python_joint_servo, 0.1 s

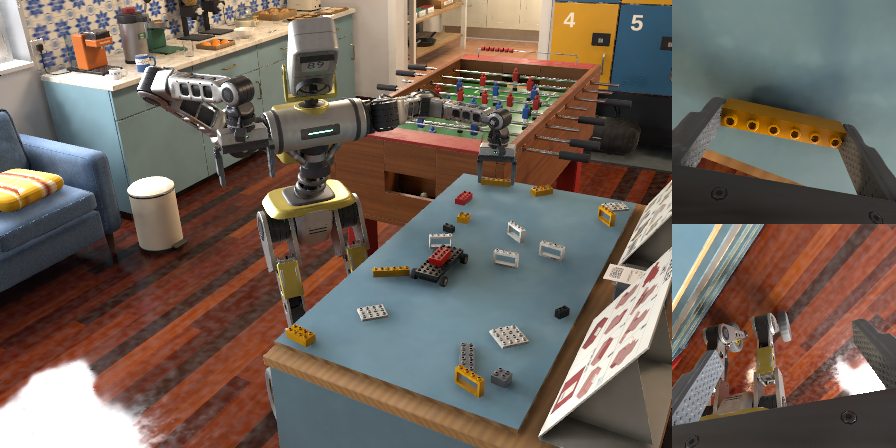R joints -19 134 40 102 -47 92 -144, 377 -272 1141, 0 0 -100, 0 -100 0, 110. L joints 105 136 -104 106 -101 89 -67, 103 599 859, 1 0 -100, -62 -78 -1, 94. Torso joints 375. Base. Camera 1847 -535 1743, -85 28 -45, 33 94 -5
right.servo_j([-0.336, 2.334, 0.690, 1.786, -0.828, 1.606, -2.516])
right.gripper.move(0.110)
left.servo_j([1.824, 2.370, -1.808, 1.850, -1.759, 1.558, -1.173])
left.gripper.move(0.094)
torso.move(0.375)
base.move(0.000, 0.000, 0.000)

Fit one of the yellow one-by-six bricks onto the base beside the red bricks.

right.servo_j([-0.337, 2.336, 0.690, 1.785, -0.828, 1.606, -2.516])
left.servo_j([1.826, 2.329, -1.746, 1.929, -1.722, 1.643, -0.994])
left.gripper.move(0.084)
